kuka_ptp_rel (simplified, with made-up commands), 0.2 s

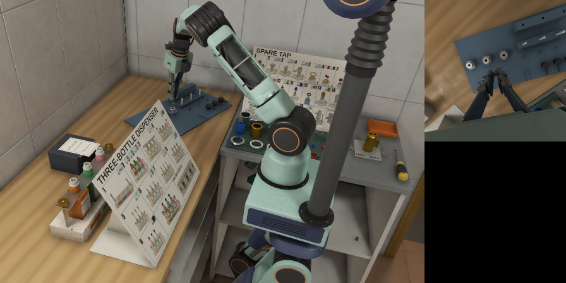R joints 9 49 -47 82 44 58 137, 530 -361 987, 16 -6 -99, -37 -93 0, 11. Torso joints 392. Base. Camera -11 902 1722, 23 -79 -57, -95 -32 7

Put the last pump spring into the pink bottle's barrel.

PTP_REL {A1 -6.31, A2 -3.77, A3 -0.18, A4 4.73, A5 -1.83, A6 -1.45, A7 0.41}
GRIP(0.2)
